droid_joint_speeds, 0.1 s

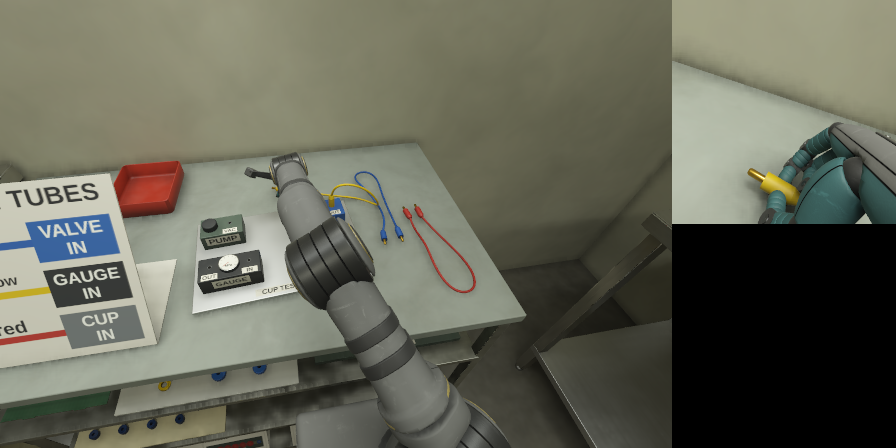R joints -35 49 -32 68 17 25 42, 685 170 9, 20 31 -93, 90 -43 5, 2, tips 15 28 90, 16 48 91, 6 37 57. Torso joints 435. Base. Head -10 46. Camera 19 145 558, 68 -12 -72, -17 -98 0

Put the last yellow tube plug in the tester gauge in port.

[-0.13, -0.11, -0.14, -0.31, -0.24, 0.64, -0.09, 1.00, 0.000, 0.000, 0.000, 0.000, 0.000, 0.000, 0.000, 0.000, 0.000, 0.000, 0.000, 0.000, 0.00, 0.00, 0.00]
